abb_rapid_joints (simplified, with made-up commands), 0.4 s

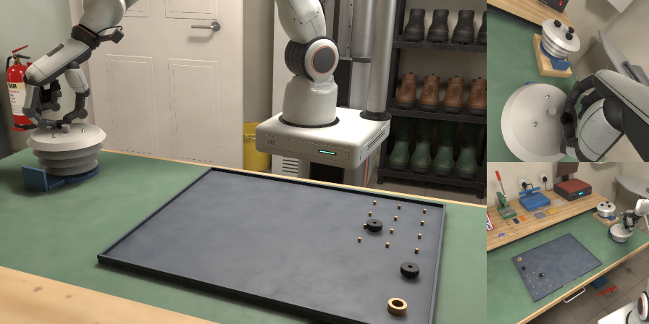R joints 35 20 100 0 27 -17, 622 -361 924, 1 -1 -100, 86 -51 1, 6, tips 17 46 154, 32 83 157, 9 63 99, -14 58 88, -31 57 80. Torso joints 440. Base. Camera 1359 528 1263, -81 -46 -36, -50 87 0
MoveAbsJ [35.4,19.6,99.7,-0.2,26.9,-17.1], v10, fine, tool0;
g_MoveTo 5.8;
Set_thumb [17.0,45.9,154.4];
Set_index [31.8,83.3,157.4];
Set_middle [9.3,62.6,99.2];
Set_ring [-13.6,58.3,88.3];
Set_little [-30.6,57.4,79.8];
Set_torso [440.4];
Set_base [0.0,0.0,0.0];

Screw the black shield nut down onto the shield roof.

MoveAbsJ [35.3,19.6,99.7,-0.2,26.8,-17.0], v10, fine, tool0;
g_MoveTo 4.7;
Set_thumb [26.4,43.6,154.4];
Set_index [25.7,84.4,157.3];
Set_middle [9.3,62.6,99.3];
Set_ring [-13.6,58.2,87.6];
Set_little [-30.3,57.5,80.0];
